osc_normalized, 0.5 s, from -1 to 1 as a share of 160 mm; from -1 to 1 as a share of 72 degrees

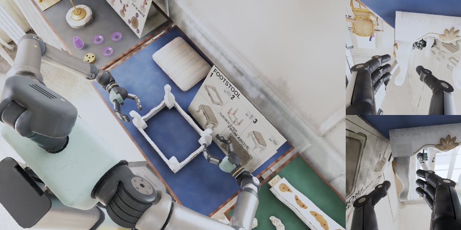R 450 -228 108, 17 99 -3, -99 17 0, 56, tips 0 -38 145, 23 36 146, 0 36 147, -23 36 147. L 326 137 109, -15 -99 -1, 99 -15 0, 56, tips 0 38 145, 23 -36 146, 0 -36 147, -23 -37 147. Base. Camera 124 -416 1379, 23 30 -93, 67 -74 -7

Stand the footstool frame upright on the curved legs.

[0.021, 0.174, -0.014, 0.000, 0.000, 0.000, 0.28, 0.000, 0.043, 0.000, 0.000, -0.025, 0.000, 0.000, -0.022, 0.000, 0.000, -0.023, 0.000, -0.028, -0.177, -0.015, 0.005, -0.004, -0.001, 0.29, 0.000, -0.043, 0.000, 0.000, 0.032, 0.002, 0.000, 0.023, 0.001, 0.000, 0.026, 0.000, 0.000, 0.000, 0.000]
